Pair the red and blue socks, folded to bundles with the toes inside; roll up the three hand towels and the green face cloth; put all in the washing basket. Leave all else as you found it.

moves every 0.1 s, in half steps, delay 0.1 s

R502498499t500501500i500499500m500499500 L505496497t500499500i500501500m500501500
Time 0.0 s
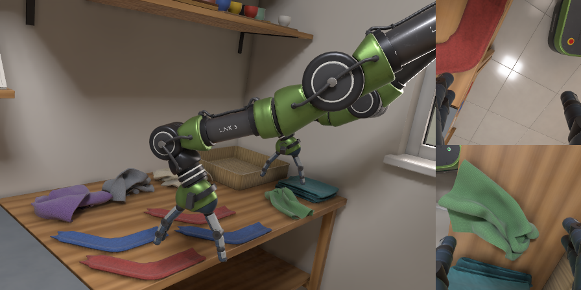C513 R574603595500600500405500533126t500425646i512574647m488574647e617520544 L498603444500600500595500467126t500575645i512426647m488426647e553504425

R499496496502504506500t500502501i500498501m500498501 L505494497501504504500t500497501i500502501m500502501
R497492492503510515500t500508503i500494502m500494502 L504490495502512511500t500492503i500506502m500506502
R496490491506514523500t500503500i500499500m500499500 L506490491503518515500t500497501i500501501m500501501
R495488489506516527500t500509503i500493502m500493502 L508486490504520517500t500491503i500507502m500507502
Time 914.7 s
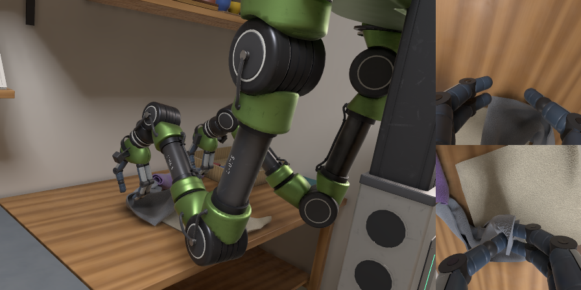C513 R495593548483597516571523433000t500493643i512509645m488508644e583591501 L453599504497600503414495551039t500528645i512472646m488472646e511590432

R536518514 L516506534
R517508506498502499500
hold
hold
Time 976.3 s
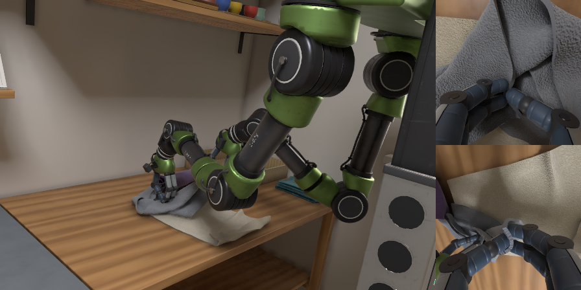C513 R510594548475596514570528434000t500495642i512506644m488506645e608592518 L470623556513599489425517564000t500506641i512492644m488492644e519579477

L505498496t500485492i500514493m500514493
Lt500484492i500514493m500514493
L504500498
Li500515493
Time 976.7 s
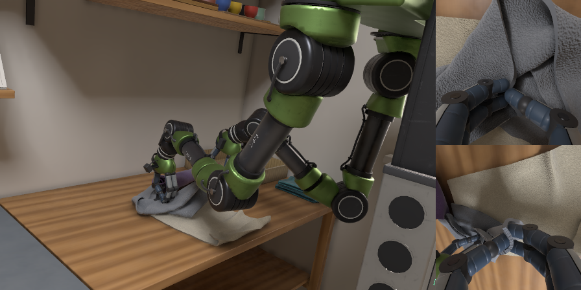C513 R510594548475596514570528434000t500495642i512506644m488506645e608592518 L471623555513599489425517564000t500504641i512493644m488493644e520579476

Lm500515493
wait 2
L500498500498500499500t500487493i500513494m500513494
R501496498 L499496502t500497498i500505498m500504498
L498496503497500498500t500510503i500493501m500493501
R501494498 L497498505496500495500t500512504i500491502m500491502
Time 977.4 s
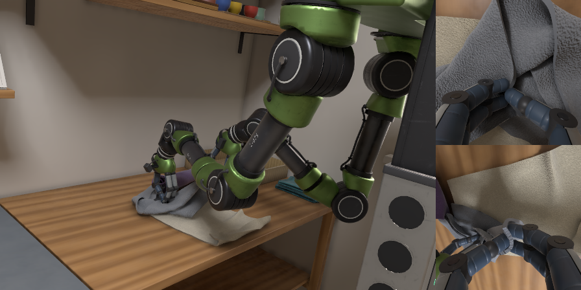C513 R510594548475596514570528434000t500495642i512506644m488506645e608592518 L471622555513598488425518563000t500505641i512493645m488493645e519579477

R503496499500498500500 L497498505496500495500t500518504i500486502m500486502
R503496499 L497496505496498495500t500509503i500490502m500493502
R503496499 L498496503t500508501i500486501m500492501
L498496503496500495500m500496500
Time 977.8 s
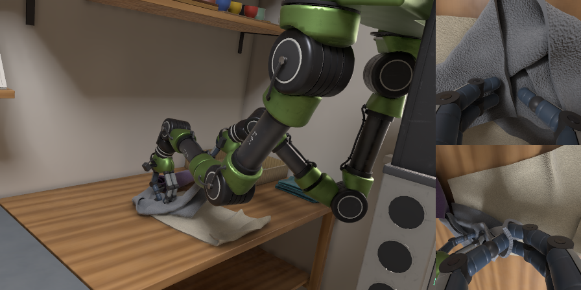C513 R510593548475596514570528435000t500495642i512506644m488506645e608592519 L470622556516598485425522563023t500521646i512481647m488481647e518577479

R501496498 L498496503t500506500i500490500m500493500
R501496498 L497498505496500495500i500498500
R501494498 L498500503494500494500i500501500
L501502503493500493500i500503500
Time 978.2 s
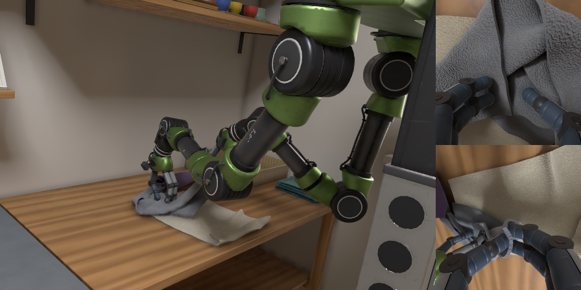C513 R510593548475596514570528435000t500495642i512506644m488506645e608592519 L470622557519597484426525562036t500526646i512471647m488475647e516575482

R501494498 L501502503493500493500
L501504503493500493500
R501496498
hold
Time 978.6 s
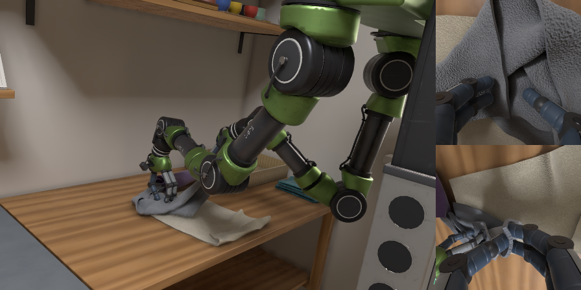C513 R510592548475596514570528435000t500495642i512506644m488506645e607592519 L469623558523595479427531561036t500527646i512474647m488474647e514573485

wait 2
Lt500501500
Lt500497499i500503499m500503499
L504500498t500493498i500505499m500505499
L505502496t500489497i500509498m500508498
Lt500485495i500512497m500512497
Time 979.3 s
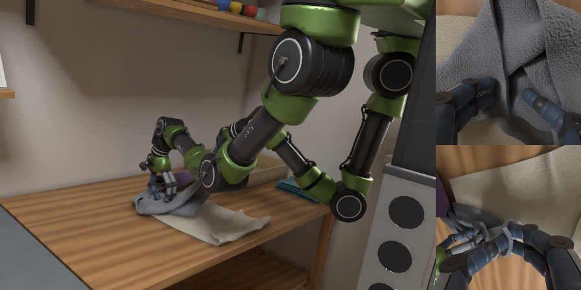C513 R510592548475596514570528435000t500495642i512506644m488506645e607592519 L469623558524595478427532561033t500525645i512475647m488475647e513572485

L505500496t500484494i500514496m500514496
L505500496t500489496
Lt500494499i500507498
L503502495t500500502i500503501m500502501
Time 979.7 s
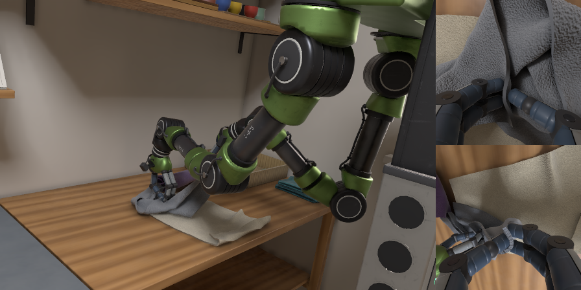C513 R510592548475596514570528435000t500495642i512506644m488506645e607592519 L470623558524595478427532561002t500507639i512488643m488489643e514572485

Li500502501
L503502495t500501502m500501501
L505500496t500498500i500503499m500503499
L505500496503500502500t500499501i500502500m500503500
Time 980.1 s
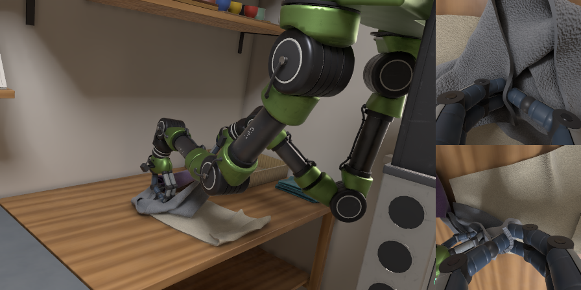C513 R510592548475596514570528435000t500495642i512506644m488506645e607592519 L471624557524595478427532561002t500508642i512489645m488489644e514573484

L505500496504500505500t500494498i500506498m500506498
L505500496504500505500m500506498
L506500494504500505500t500488494i500511496m500511496
L505500496506500506500i500511496
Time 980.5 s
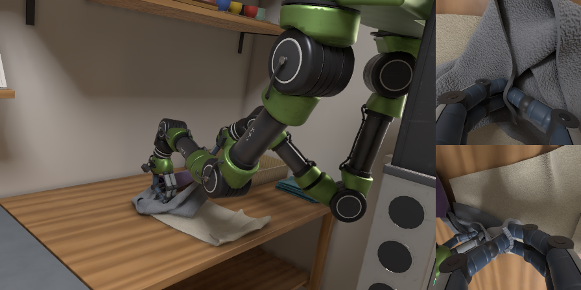C513 R510592548475596514570528435000t500495642i512506644m488506645e607592519 L471624557522595480427530561000t500507642i512490645m488490645e515574483

L503500495t500484491i500514494m500515494
L503500495507500504500t500483490i500515493m500515493
L503500495t500482490m500515493
L503500495503500502500
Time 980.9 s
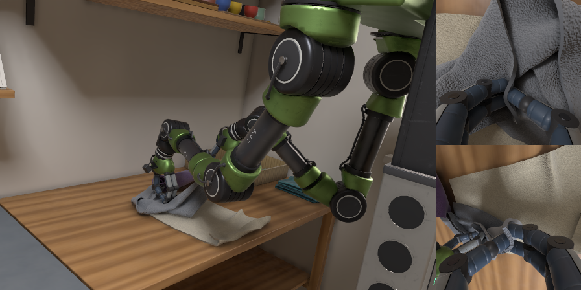C513 R510592548475596514570528435000t500495642i512506644m488506645e607592519 L472624556519597483426526562000t500507642i512492644m488492645e517576481

hold
hold
hold
hold
R504494505 L497484493504500505500
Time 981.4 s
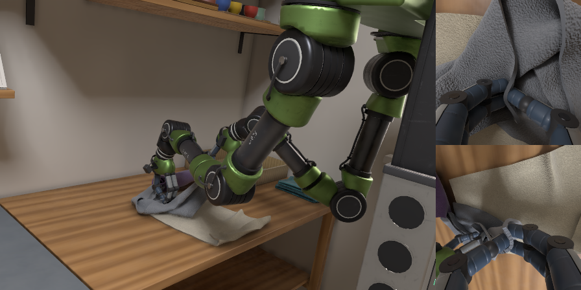C513 R510592548475596514570528435000t500495642i512506644m488506645e607592519 L472624556518597484426524562000t500506642i512492644m488492645e518577480

R505492510500502500500 L493466488506500509500
R506490516 L489452484510498514500
R505490518500502500500 L488448482510498514500m500515493
R502488518500502500500 L486446481510498514500
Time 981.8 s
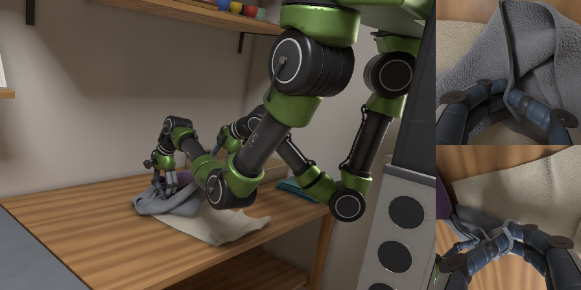C513 R511591550475596514570528434000t500495642i512506644m488506645e607592519 L470618554513598488424518563000t500506642i512492644m488492645e519579477

R500486519501502498500 L484446480510498514500
R493480519503502499500 L481442478512498515500
R483476520506502502500 L477442476514496516500
R475470520507502504500 L473438475514496516500
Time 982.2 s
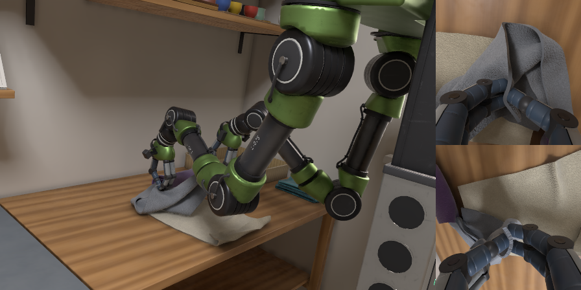C513 R510589554476596515569528433000t500495642i512506644m488506645e604592520 L467609551505600495422507563000t500506642i512492644m488492644e520581474

R471468519507502504500 L471438474515496517500
R471466519507502504500 L470438473514496516500
R468466520508502505500 L470438473515496517500
R468466520508502505500 L467436474516494515500
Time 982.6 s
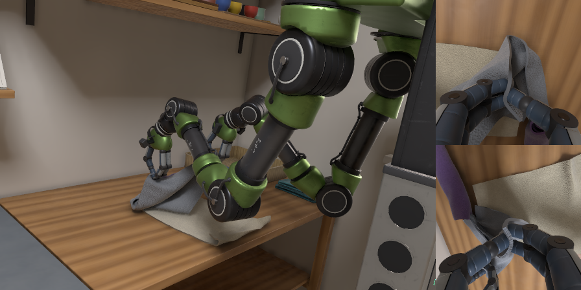C513 R505584557474595518568531434000t500495642i512506644m488506645e598591521 L462600548496600503421495561000t500506642i512492644m488492644e521583470

R468466520508500505500 L468436472516494515500
R468466520507500504500 L470436473514494516500
R470468521507500504500 L470438473514496516500
R468466520507502504500 L469438475515496517500
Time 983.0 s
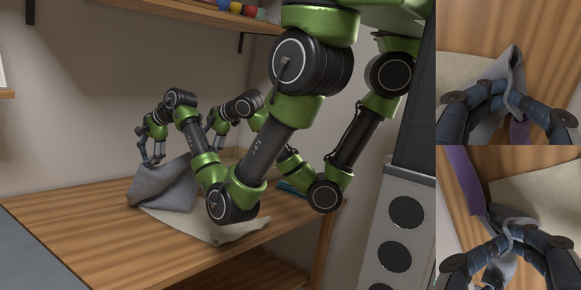C513 R499578561471593523567537435000t500495642i512506644m488506645e591589523 L455587543485598513420480557000t500506642i512492644m488492644e520584467

R465464520508502505500 L467440477515496517500
R461462520510500507500 L468440479515496517500
R455462518509498508500 L468442484515496514500
R451460516511498509500 L467446488515496514500
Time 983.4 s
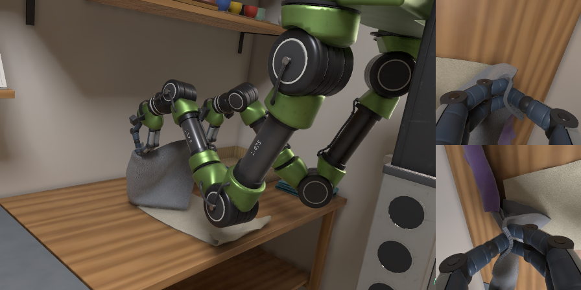C513 R492572565469591528565542437000t500495642i512506644m488506645e584586524 L449577539476595522421468553000t500506642i512492644m488492644e519584466

R449460517511498509500 L466446490515494514500
R449458517510498511500 L466448490516494515500
R449460517510498511500 L466448490516496515500
R448458519510498511500 L466448490516496515500
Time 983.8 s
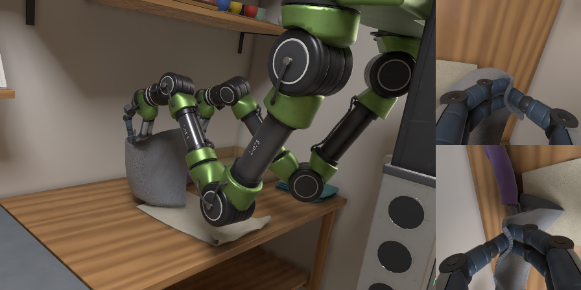C513 R483565569464587532563549440000t500495642i512506644m488506645e577583526 L443568538467590529423457547000t500506642i512492644m488492644e517583465

R446458517512498510500 L466448490515496514500
R446458517512498510500 L468448491515496514500
R450462515511498509500 L468450491515496514500
R467472510 L480464494
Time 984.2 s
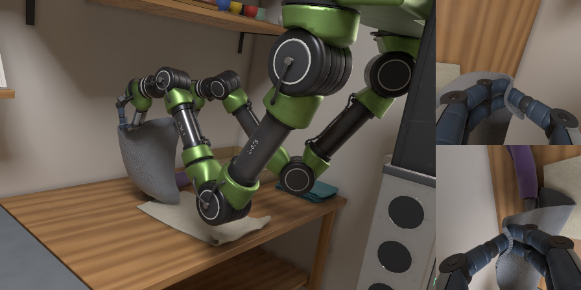C513 R473558572458583538561556444000t500495642i512506644m488506645e570580527 L436559536459584536426446541000t500506642i512492644m488492644e515583465

R485486505504500505500 L491480496
hold
L503496499502500501500
hold
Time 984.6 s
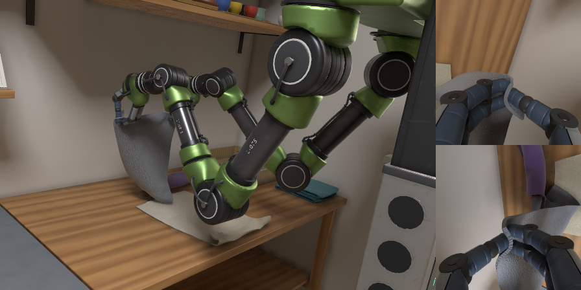C513 R469555573456581539560559446000t500495642i512506644m488506645e567578528 L434556536456581539427443538000t500506642i512492644m488492644e514582465

hold
R503498499
hold
R504498500
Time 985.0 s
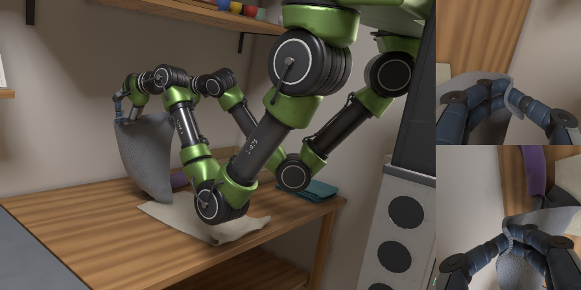C513 R469555573456581539560559446000t500495642i512506644m488506645e568578528 L434556536456581539427443538000t500506642i512492644m488492644e514583465

hold
hold
hold
hold
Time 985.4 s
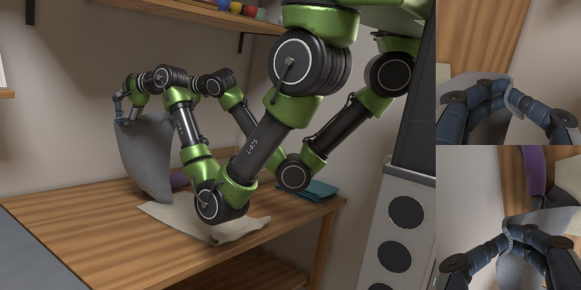C513 R469555573456581539560559446000t500495642i512506644m488506645e568578528 L434556536456581539427443538000t500506642i512492644m488492644e514583465

L501498498
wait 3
R492494495500498500500 L493494493502498501500
R482490488 L482490488503496499500
R475486484503498499500 L475488484504494500500
R473486483503498499500 L473488483506494499500
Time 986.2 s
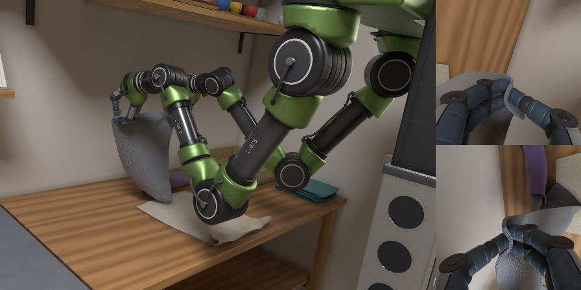C513 R467555572456581539560559446000t500495642i512506644m488506645e567577528 L432555535456581539427442536000t500506642i512492644m488492644e513582465

R471486482504496500500 L471488482506494499500
R473486483 L471486482506494499500
R473486483503496502500 L473486483504494500500
R473484483503496502500 L473486483504494500500
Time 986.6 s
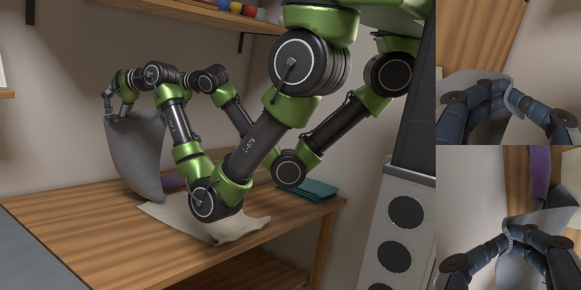C513 R462552569455580540561560448000t500495642i512506644m488506645e563575527 L427553532455580540425442532000t500506642i512492644m488492644e510581465

R473486483 L473488483504494500500
R473486483503498499500 L474488481506494499500
R474488481504498500500 L474490481
R475488479504496500500 L475492479504496498500
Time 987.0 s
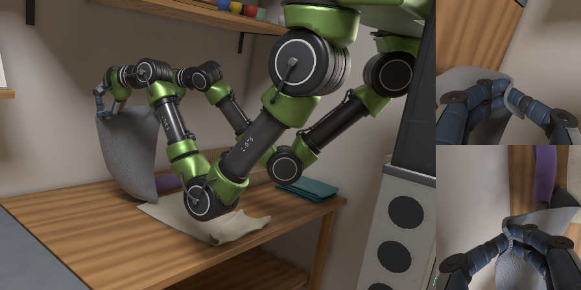C513 R457550566455579541562561450000t500495642i512506644m488506645e559572526 L421551529454579541424441527000t500506642i512492644m488492644e507580464

R477490480 L475494479504494498500
R477488480503496502500 L478494479506494499500
R477492480 L477494480504494500500
R478492479504498500500 L478496479503494499500
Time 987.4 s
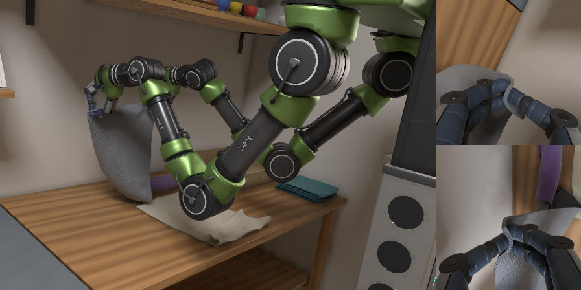C513 R453549563454578541563562453000t500495642i512506644m488506645e556570524 L417551526454579542422442524000t500506642i512492644m488492644e505579463

R478490479 L477496480504494498500
R478490479503498499500 L476496478504494498500
R477490480502496501500 L476496478504494498500
R479492481503496502500 L479496481503496499500
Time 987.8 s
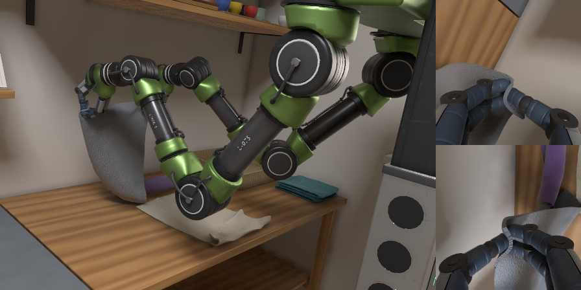C513 R448548560453578542563563455000t500495642i512506644m488506645e554568522 L413550522454578542421442520000t500506642i512492644m488492644e503579462

R485492486 L487496487503496499500
R495496492
L501496498
R504498500500500500500
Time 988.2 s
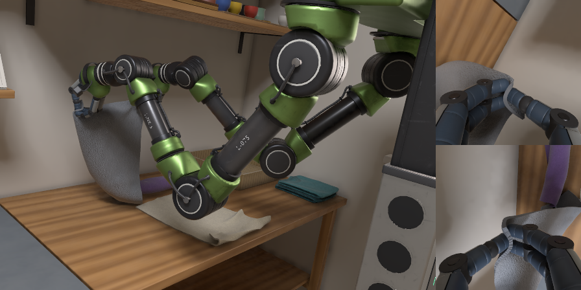C513 R445547557452577543564564457000t500495642i512506644m488506645e552567521 L409550520453578542420443517000t500506642i512492644m488492644e501578461

hold
hold
hold
hold
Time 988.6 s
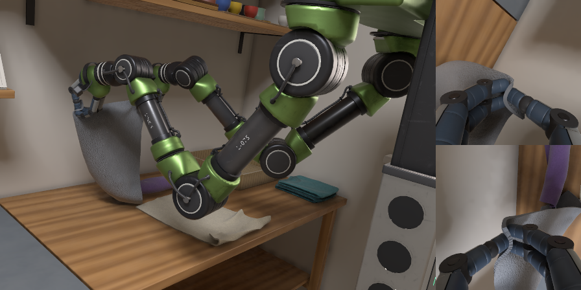C513 R445547557452577543564564457000t500495642i512506644m488506645e552567521 L409550520453578542420443517000t500506642i512492644m488492644e501578461

L504496500
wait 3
L504498500
R510494507 L513494506499502502500
R524486518501502503500 L524486518500504504500
R536480528500504504500 L536480528498506506500
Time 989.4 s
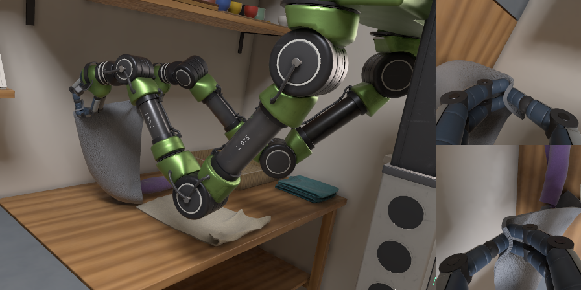C513 R445546557452577543564564457000t500495642i512506644m488506645e552567521 L410550520453578542420442518000t500506642i512492644m488492644e501578461

R543476533500504507500 L542476534498506506500
R544474535500504507500 L544476535500506507500
R544476535501504506500 L544476535500506507500
R544476535501506506500 L544476535499506509500
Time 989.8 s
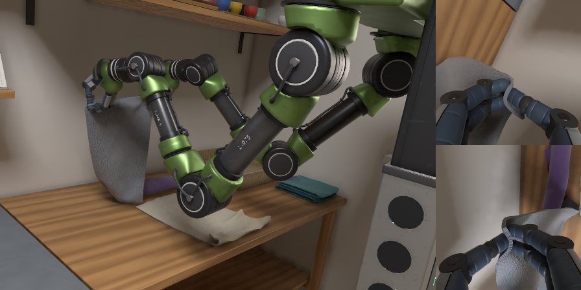C513 R451543562451575544561566455000t500495642i512506644m488506645e555569523 L416546525452576543423440520000t500506642i512492644m488492644e503578464

R543476533501506506500 L544476535497506508500
R545476534501506506500 L544476535498506506500
R547478535501504506500 L544476535500506507500
R547478538500504507500 L545478537500508507500
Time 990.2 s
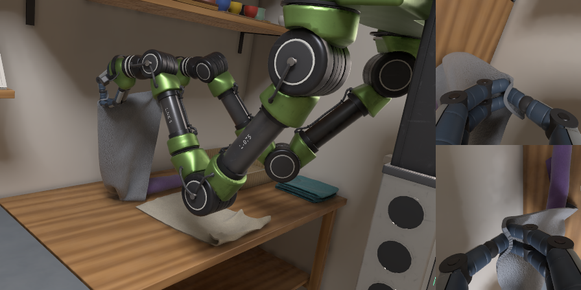C513 R459539569450573546557568454000t500495642i512506644m488506645e557571526 L424542532450574545427436524000t500506642i512492644m488493644e506579467

R549480539498504506500 L549482539497508508500
R550482540498506506500 L550482540496508509500
R553486539498506503500 L550484540496508509500
R555488540498506503500 L549484541496510509500
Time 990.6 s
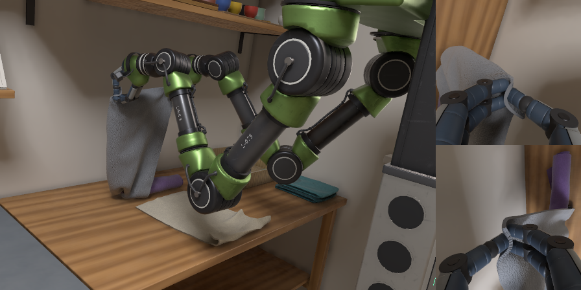C513 R467536576448571547553570452000t500495642i512506644m488506645e560573529 L432539539448572546431433528000t500506642i512492644m488493644e509579470

R555486540500506504500 L549486541495510508500
R553486539498504506500 L549486541495510508500
R554488542498504506500 L550486540496510507500
R554488542497506505500 L552484541497510508500
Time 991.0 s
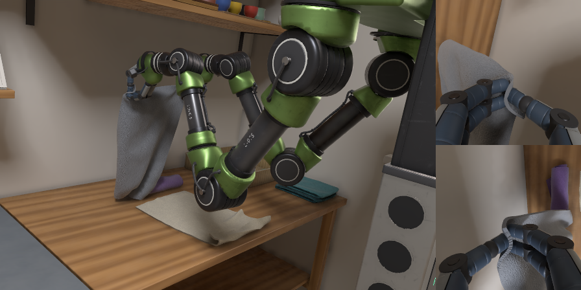C513 R476534583447571548549571450000t500495642i512506644m488506645e564575532 L440537546447571547437431534000t500506642i512492644m488493644e512578473

R554488542498506503500 L552484541496510509500
R544488531498504503500 L540486533
R529492518 L526492519
L510496507499502502500
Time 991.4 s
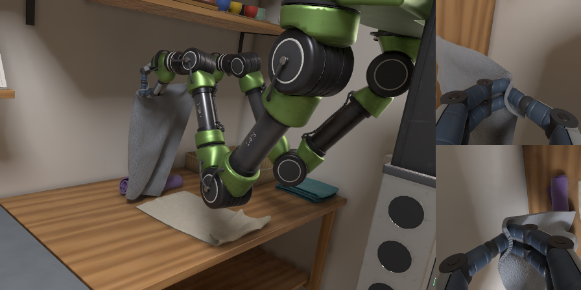C513 R484532590447570548546571447000t500495642i512506644m488506645e567576536 L448535553446570548441429538000t500506642i512492644m488493644e516578477

hold
hold
hold
hold
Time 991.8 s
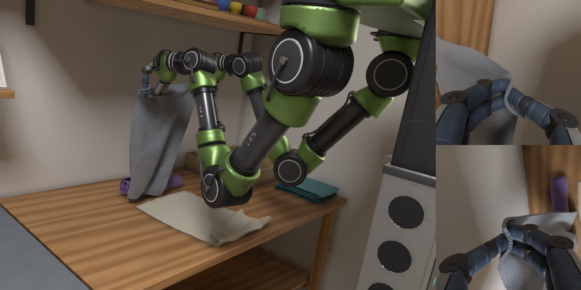C513 R485532590447570548546571447000t500495642i512506644m488506645e568577536 L448535554447570548442429539000t500506642i512492644m488493644e516578477

hold
hold
hold
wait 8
R510502507 L512504503
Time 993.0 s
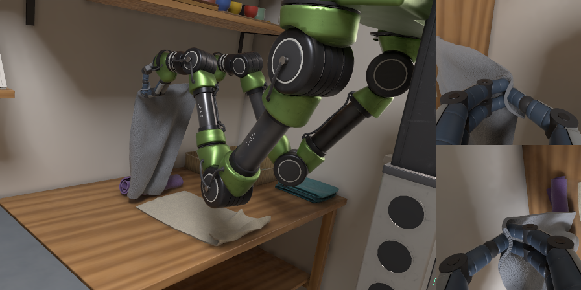C513 R485532590447570548546571447000t500495642i512506644m488506645e568577536 L448535554447570548442429539000t500505642i512492644m488493644e516578477

R517506514 L521510509
R522510517501500498500 L527518513498502499500
R524514515499498497500 L527520513
R521526509498498496500 L524526506495502497500
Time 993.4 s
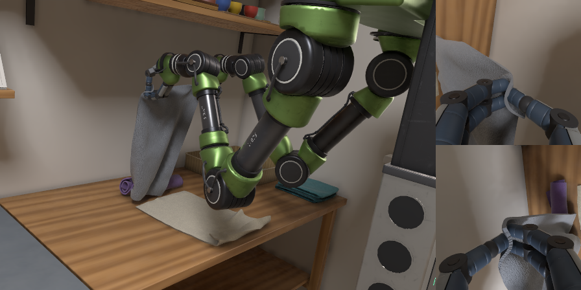C513 R487533592447570548547571447000t500495642i512506644m488506645e570577537 L451537555447570548442429540000t500505642i512492644m488493644e518579477

R518538502496500495500 L522534500495500497500
R516546494496500495500 L519538493494500494500
R516548489495500492500 L516540489494500494500
R521548483495500492500 L521540483493500493500
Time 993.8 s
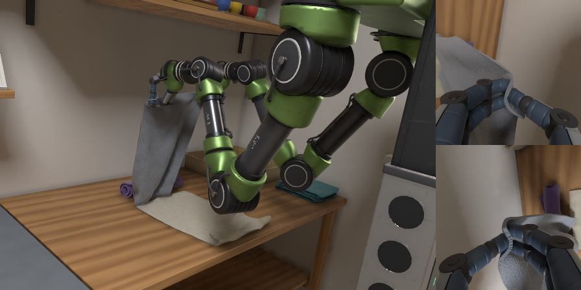C513 R490540593449573546549568446000t500495642i512506644m488506645e574580536 L455543556449573546440432542000t500505642i512492644m488493644e521580475

R524546477493500493500 L524542477493500493500
R527544472493500493500 L529540474493500493500
R531544470491500492500 L531540470492500490500
R532542468492500490500 L531540470492500490500
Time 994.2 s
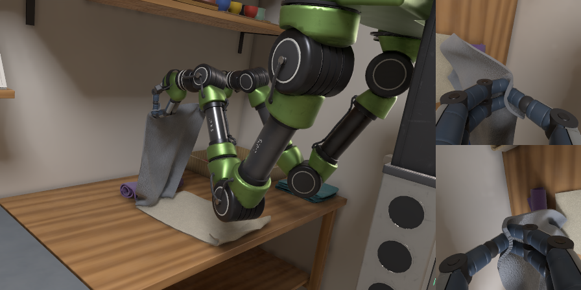C513 R494548589452577543552564443000t500495642i512506644m488506645e579583534 L459550552452577543437436545000t500505642i512492644m488493644e524583471

R531542470492500490500 L531540470492500490500
R531542470492500490500 L531540470491500492500
R531542470492500490500 L531538470491500492500
R532542468491500492500 L531538467491500492500
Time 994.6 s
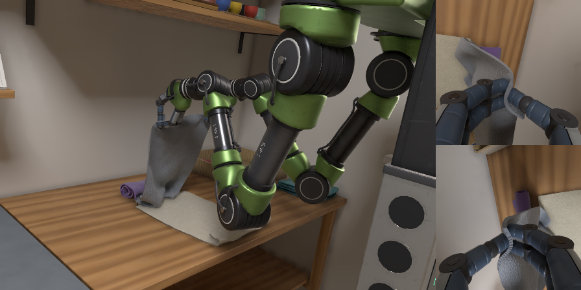C513 R499555585456581540555559441000t500495642i512506644m488506645e585586530 L463557548456581540434441547000t500505642i512492644m488493644e527586466

R532542468491500492500 L531538467494500491500
R531540467491500492500 L531540467494500491500
R531540467492500490500 L531540467492500490500
R531540467492500490500 L531540467491500492500
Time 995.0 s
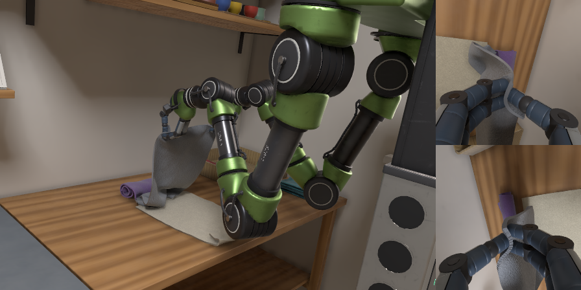C513 R505563579461585535558552438000t500495642i512506644m488506645e591588527 L469565541461585536431447550000t500505642i512492644m488493644e530588460

R531542467492500490500 L531540467491500492500
R531540467494500491500 L531538467491500492500
R532540468494500491500 L531540467491500492500
R532540468491500492500 L530538469492500490500
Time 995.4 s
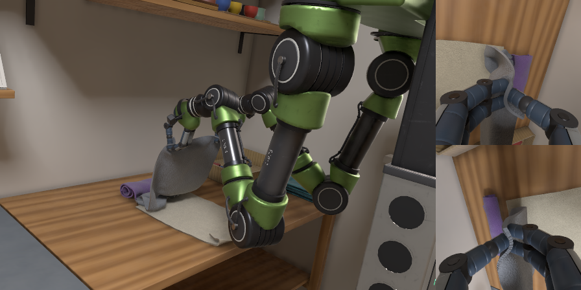C513 R510571573466589531561546436000t500495642i512506644m488506645e597590524 L474572536465589531429454553000t500505641i512492644m488493644e534590454

R532540468491500492500 L530540469494500491500
R530540469491500492500 L531540470494500491500
R531540470494500491500 L530540472493500493500
R530540472494500491500 L530540472491500492500
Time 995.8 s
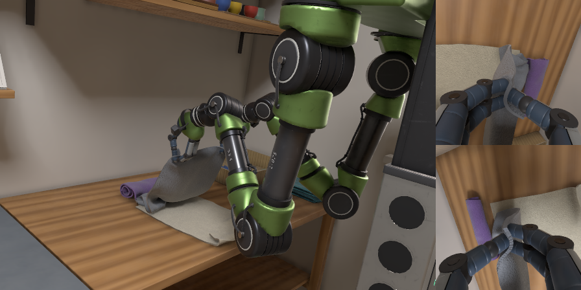C513 R515578568470592527563540434000t500495642i512506644m488506645e604592521 L480579531470591527426460554000t500505641i512492644m488493644e537591448

R530540472494500491500 L530540472493500493500
R530540472493500493500 L530538472493500493500
R530540472493500493500 L530540472493500493500
R532540473493500493500 L530538472494500491500i500515493
